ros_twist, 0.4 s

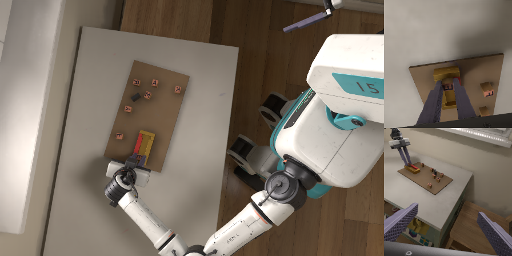R 357 -213 283, 52 63 -57, 78 -63 1, 128. L 449 429 53, 13 -34 -93, 93 36 0, 23. Camera 305 345 1302, 5 -9 -99, -80 -61 2

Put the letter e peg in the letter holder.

right_twist: {linear: {x: 0.000, y: 0.000, z: 0.000}, angular: {x: 0.00, y: 0.00, z: 0.00}}
right_gripper: {position: 0.128}
left_twist: {linear: {x: 0.000, y: 0.000, z: -0.004}, angular: {x: 0.00, y: 0.00, z: 0.00}}
left_gripper: {position: 0.034}
